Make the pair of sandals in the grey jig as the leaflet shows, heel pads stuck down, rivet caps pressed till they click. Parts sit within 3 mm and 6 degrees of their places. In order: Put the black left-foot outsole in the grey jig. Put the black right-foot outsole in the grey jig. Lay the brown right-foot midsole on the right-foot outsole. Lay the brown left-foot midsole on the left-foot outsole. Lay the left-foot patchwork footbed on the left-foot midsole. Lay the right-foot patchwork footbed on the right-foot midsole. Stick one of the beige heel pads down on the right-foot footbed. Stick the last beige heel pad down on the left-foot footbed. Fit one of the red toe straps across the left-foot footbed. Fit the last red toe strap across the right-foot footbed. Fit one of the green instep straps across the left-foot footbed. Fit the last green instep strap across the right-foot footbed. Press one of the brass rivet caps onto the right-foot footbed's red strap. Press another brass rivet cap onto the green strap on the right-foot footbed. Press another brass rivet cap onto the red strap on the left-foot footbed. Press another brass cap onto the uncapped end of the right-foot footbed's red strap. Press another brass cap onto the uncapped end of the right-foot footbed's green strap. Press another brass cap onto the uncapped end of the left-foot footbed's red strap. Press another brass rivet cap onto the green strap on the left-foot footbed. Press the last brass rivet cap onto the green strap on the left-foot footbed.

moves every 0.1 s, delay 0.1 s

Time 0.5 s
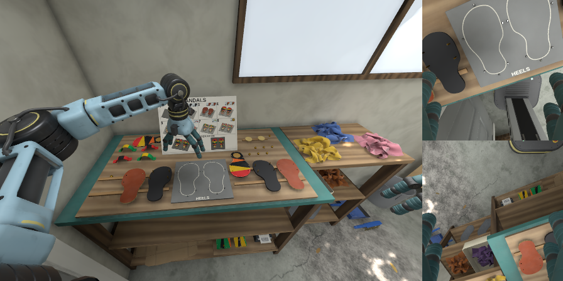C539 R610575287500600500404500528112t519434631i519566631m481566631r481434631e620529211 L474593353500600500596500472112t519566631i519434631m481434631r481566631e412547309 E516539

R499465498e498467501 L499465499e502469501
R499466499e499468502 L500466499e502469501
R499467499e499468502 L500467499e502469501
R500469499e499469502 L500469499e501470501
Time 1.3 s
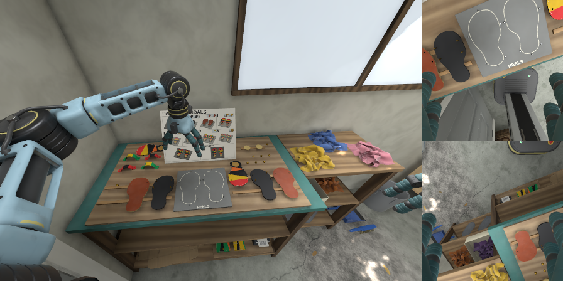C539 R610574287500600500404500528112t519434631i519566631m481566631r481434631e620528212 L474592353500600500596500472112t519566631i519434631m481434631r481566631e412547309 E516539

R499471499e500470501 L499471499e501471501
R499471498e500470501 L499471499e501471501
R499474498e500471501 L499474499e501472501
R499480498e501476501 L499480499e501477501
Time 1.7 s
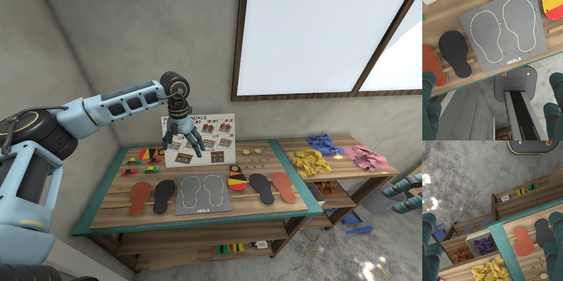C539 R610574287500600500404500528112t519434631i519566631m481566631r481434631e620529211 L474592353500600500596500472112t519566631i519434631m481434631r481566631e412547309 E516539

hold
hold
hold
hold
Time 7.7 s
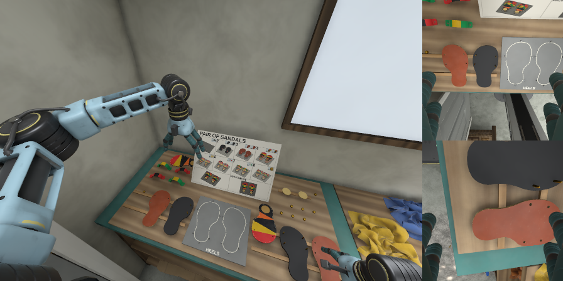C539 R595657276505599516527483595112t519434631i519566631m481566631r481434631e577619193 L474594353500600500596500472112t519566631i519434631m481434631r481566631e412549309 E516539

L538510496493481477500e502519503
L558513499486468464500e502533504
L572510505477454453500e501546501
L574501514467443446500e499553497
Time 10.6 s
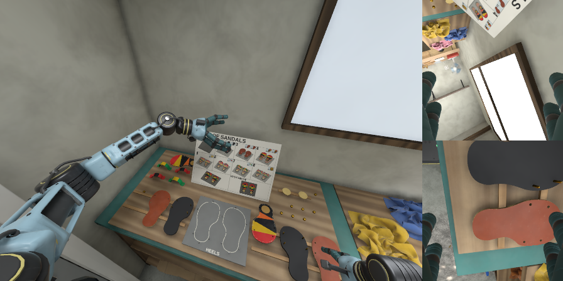C539 R596657276505599516527483595112t519434631i519566631m481566631r481434631e578619193 L515587371597520516492465593112t519566631i519434631m481434631r481566631e413584304 E516539

L524473505487479460500
L510478514480471456500
L488492524472462455500
L462516532462455457500
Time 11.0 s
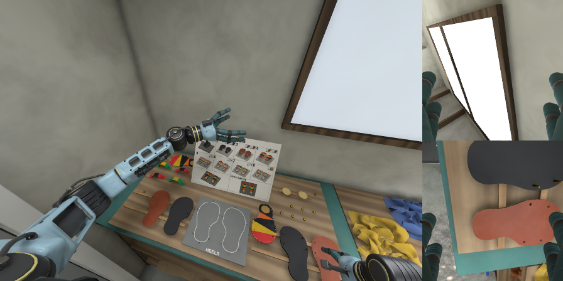C539 R595657276505599516527483595112t519434631i519566631m481566631r481434631e577619193 L521579374592487536462487592112t519566631i519434631m481434631r481566631e417594300 E516539

L435546535452450460500e518556445
L411575528442447465500e514551438
L395600511434448469500e508543435
L390617486430452473500e501533435
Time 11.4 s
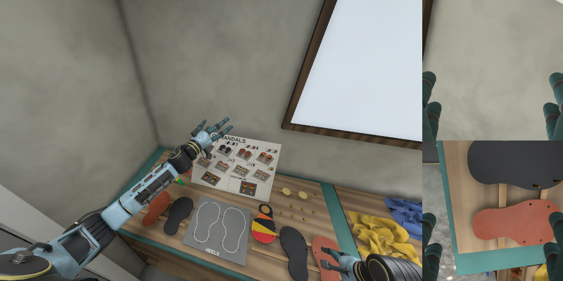C539 R595657276505599516527483595112t519434631i519566631m481566631r481434631e577619193 L495596387546493589429558541112t519566631i519434631m481434631r481566631e421614280 E516539

L395622458429456476500e496524437
L405617431430460480500e494516440
L419605409432465484500e493510443
L433588395436471488500e492505447
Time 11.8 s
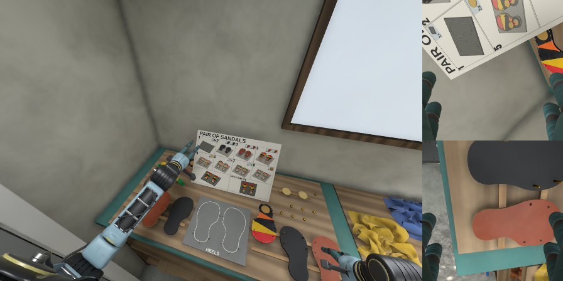C539 R596657276505599516527483595112t519434631i519566631m481566631r481434631e578619194 L464634370512555583447574458112t519566631i519434631m481434631r481566631e419620261 E516539

L447568390441477491500e492501453
L458549394448482493500e493498460
L467533404455486496500e494497467
L475520419464490497500
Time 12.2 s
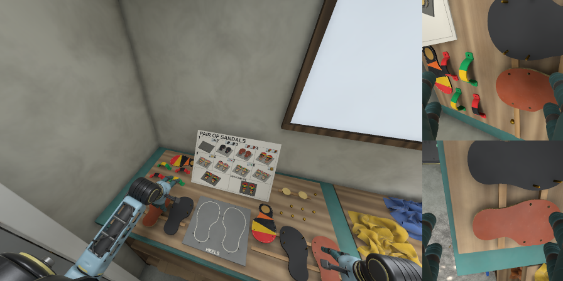C539 R596657276505599516527483595112t519434631i519566631m481566631r481434631e578619194 L449654337505591541467540415112t519566631i519434631m481434631r481566631e416620246 E516539

L483511438472494499500
L489505459482496499500
L494502478489498500500
hold
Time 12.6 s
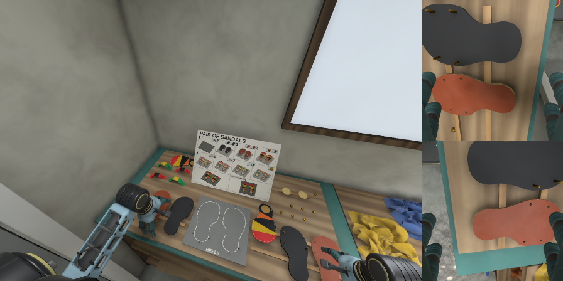C539 R596657276505599516527483595112t519434631i519566631m481566631r481434631e578619194 L444657321505598519472519406112t519566631i519434631m481434631r481566631e415619240 E516539

L499500496
hold
hold
hold
E494509
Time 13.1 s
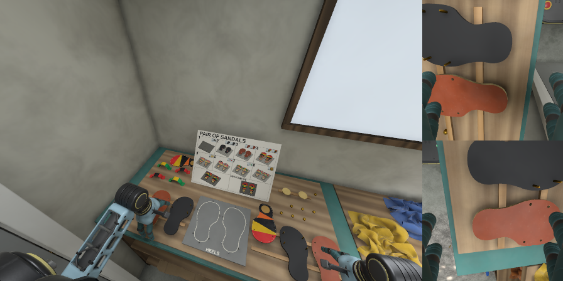C539 R596657276505599516527483595112t519434631i519566631m481566631r481434631e578619194 L444657320505599516473517405112t519566631i519434631m481434631r481566631e415619241 E516539

E479530
E465551
E460558
E470544
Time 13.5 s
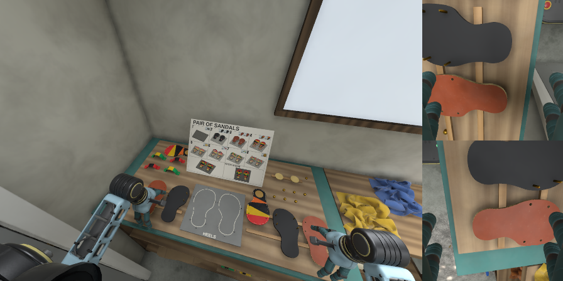C547 R591654286503599517518483597112t519434631i519566631m481566631r481434631e580616203 L436654315503599516481517403112t519566631i519434631m481434631r481566631e414616234 E511546

hold
hold
hold
hold
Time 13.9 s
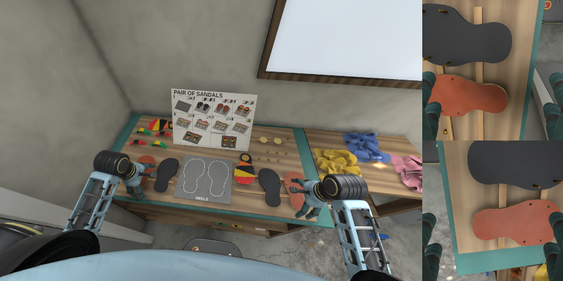C553 R586651294502599517511483598112t519434631i519566631m481566631r481434631e582614210 L429652312502599517489517402112t519566631i519434631m481434631r481566631e414614229 E506553

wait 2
L501498500500505500500t500496500i500505500m500505500r500495500
L502497501499511500500t500488500i500512500m500512500r500488500
L505496503498521501500t500488500i500512500m500512500r500488500
L507497506497530501500t500489500i500511500m500511500r500489500
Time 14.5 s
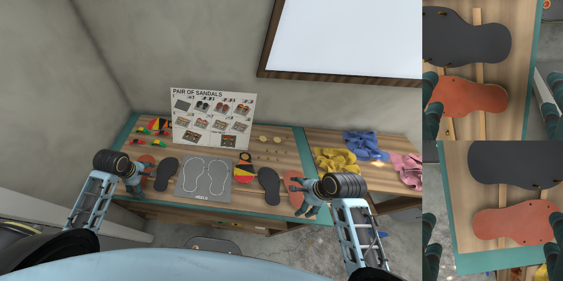C553 R586651295502599517511483598112t519434631i519566631m481566631r481434631e582614211 L429651312503599516483516403101t519558631i519441631m481441631r481559632e412613230 E506553

L510497508496537502500t500498501i500504501m500504501r500496501
L512498509496542502500t500486501i500522501m500522501r500478501
L513498510496545502500t500497500i500504500m500504500r500497500
L513499510496546503500t500499499i500501499m500501499r500499499
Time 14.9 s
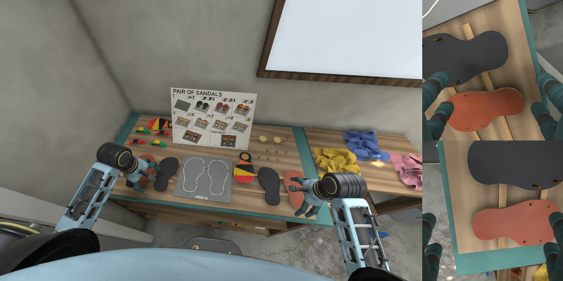C553 R586651295502599517511483598112t519434631i519566631m481566631r481434631e582614211 L433651314506599510445512417075t519547633i519455633m481455633r481544633e405610239 E506553

L513501510496547503500t500495499i500508499m500508499r500492499
L513503509497547504500t500501499i500497499m500497499r500503499
L512506509498547504500e492491528
L511508507498546504500e494492525
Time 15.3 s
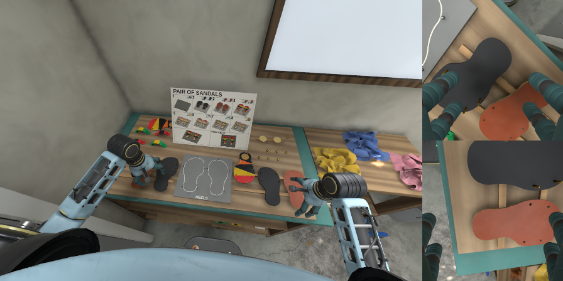C553 R586651295502599517511483598112t519434631i519566631m481566631r481434631e582614210 L437651317505600504414506449069t519544631i519459632m481459632r481541632e401608247 E506553

L508511505499543504500e495493520
L505512503499538504500
L503512501500529503500
L501511500500519502500
